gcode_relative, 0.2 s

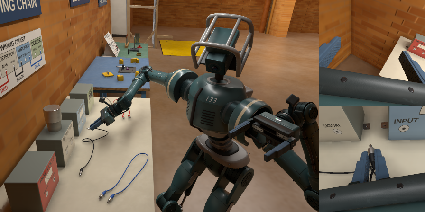R 466 -421 80, 76 -25 -60, -30 -95 1, 12. L 315 393 405, 97 -6 -24, -8 -100 -5, 110. Base. Camera 817 704 755, -51 -75 -43, -84 55 5

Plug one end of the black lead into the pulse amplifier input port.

T1 G91 G1 X-11.3 Y-37.1 Z-7.5 A0.0 B-0.1 C-6.4 S0.3
